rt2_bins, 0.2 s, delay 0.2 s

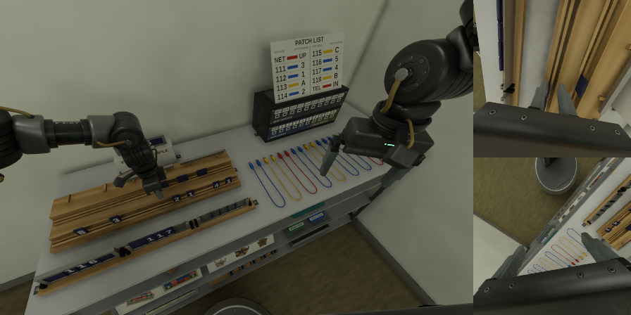R 350 -263 405, 0 0 -100, 30 95 0, 110. L 521 254 120, -1 0 -100, 94 34 -1, 22. Camera 130 -5 709, 68 -4 -73, -6 -100 0

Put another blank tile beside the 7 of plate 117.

0 128 128 128 128 128 128 0 145 133 125 128 128 128 204
